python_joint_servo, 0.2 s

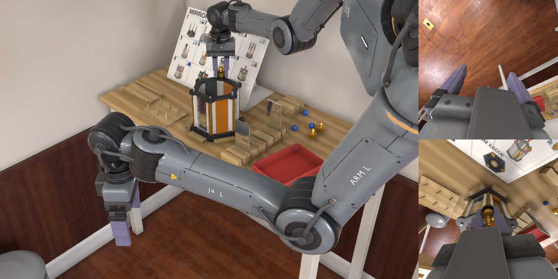R joints 15 27 56 56 -24 -86 51, 332 -711 176, 0 0 -100, -100 -5 0, 26. L joints 16 -6 -22 85 2 -103 20, 496 63 246, 0 0 -100, 0 -100 0, 94. Torso joints 656. Base. Camera 281 712 917, 6 -81 -58, -100 -5 -3
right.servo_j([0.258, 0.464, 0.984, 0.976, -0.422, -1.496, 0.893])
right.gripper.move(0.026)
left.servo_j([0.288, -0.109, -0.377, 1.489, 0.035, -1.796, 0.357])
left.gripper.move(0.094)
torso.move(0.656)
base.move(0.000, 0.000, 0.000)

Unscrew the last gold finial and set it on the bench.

right.servo_j([0.249, 0.514, 0.974, 0.918, -0.653, -1.462, 0.605])
right.gripper.move(0.000)
